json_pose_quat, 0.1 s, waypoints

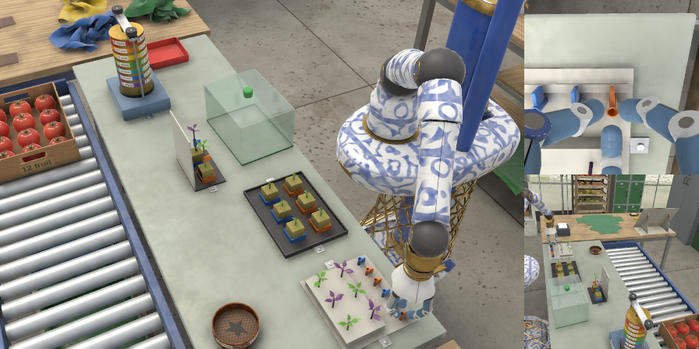R 336 454 42, 1 -1 -100, 51 86 0, 15, tips 0 -16 147, 13 8 147, -13 8 147. Base. Camera 909 907 1105, -32 -64 -70, -90 44 0
{"arm": {"position": [0.336, 0.454, 0.042], "rotation": [0.004, 0.263, 0.965, -0.003], "gripper": 0.015, "thumb": [0.000, -0.016, 0.147], "index": [0.013, 0.008, 0.147], "middle": [-0.013, 0.008, 0.147]}, "base": [0.000, 0.000, 0.000]}

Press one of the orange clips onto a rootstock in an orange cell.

{"arm": {"position": [0.337, 0.454, 0.027], "rotation": [0.004, 0.263, 0.965, -0.002], "index": [0.014, 0.008, 0.147], "middle": [-0.014, 0.008, 0.147]}, "base": [0.000, 0.001, 0.000]}
